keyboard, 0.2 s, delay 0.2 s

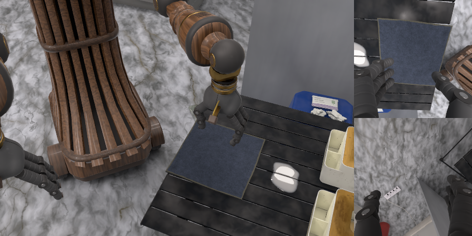R -306 594 388, 0 100 0, 93 0 37, 126, tips 0 -75 145, 23 74 147, 0 74 147, -23 74 147. L 103 722 674, 0 100 0, -91 0 41, 75, tips 0 47 145, 23 -46 147, 0 -46 147, -23 -46 147. Camera 1263, -1 71 70, 100 1 0

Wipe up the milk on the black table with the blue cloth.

R> f15 L> f15
